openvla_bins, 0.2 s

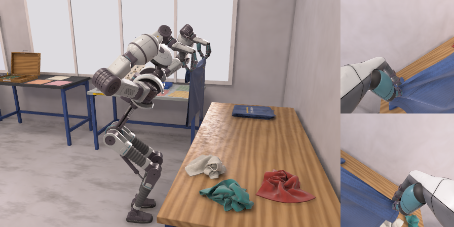R 119 -266 1670, 20 95 26, 95 -11 -30, 0, tips 22 44 154, 31 63 155, 7 64 155. L 276 -448 2228, 20 95 25, -95 12 30, 1, tips 22 -44 154, 31 -66 156, 4 -64 155. Base. Camera 1587, 0 -95 -31

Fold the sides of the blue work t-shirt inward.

128 128 128 128 128 128 0 128 128 128 128 128 128 128 128 128 128 128 128 128 128 128 0 128 128 128 128 128 128 128 128 128 128 128 128
